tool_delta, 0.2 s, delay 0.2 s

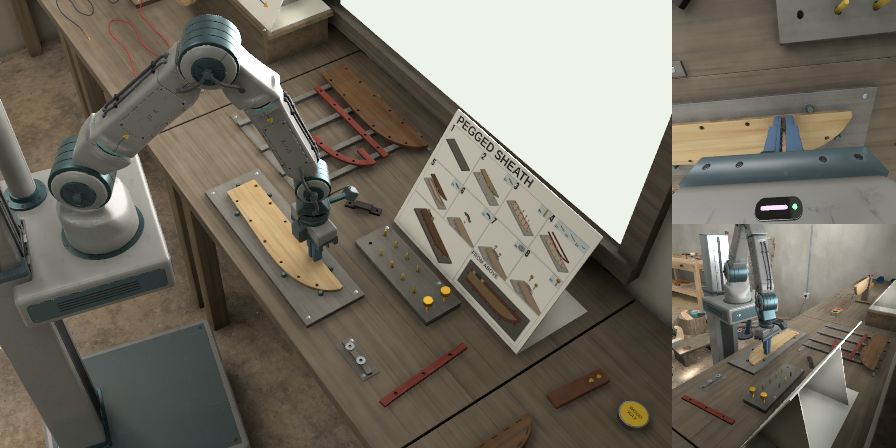R -55 1355 1111, 0 100 0, 55 0 -84, 5. Base. Camera 2190, -1 75 66, 100 1 0

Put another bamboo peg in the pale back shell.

R500500497500499500517 B500500500
